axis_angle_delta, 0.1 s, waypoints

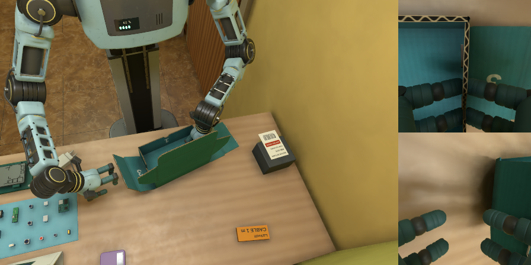R 418 -223 59, -7 60 -80, -10 79 60, 35, tips 19 -25 110, 19 26 110, -19 25 110, -19 -26 110. L 374 128 24, 2 1 -100, -11 99 1, 0, tips 19 6 107, 19 -7 107, -19 -6 107, -19 6 107. Base. Camera 767 -147 915, -43 28 -86, 39 92 11

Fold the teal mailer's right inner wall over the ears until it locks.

right position: -0.1 1.5 -0.3; rotation: 0.99 0.13 0.00 5.1; thumb: 0.0 0.0 0.0; index: 0.0 0.1 -0.1; middle: 0.0 0.0 0.0; ring: 0.0 -0.1 0.1
left position: 0.0 0.0 -0.2; rotation: -0.24 -0.93 0.28 0.2; thumb: 0.0 -1.0 -0.7; index: 0.0 1.5 -1.3; middle: 0.0 1.5 -1.4; ring: 0.0 -1.6 -1.4
base: 0.0 0.0 0.0
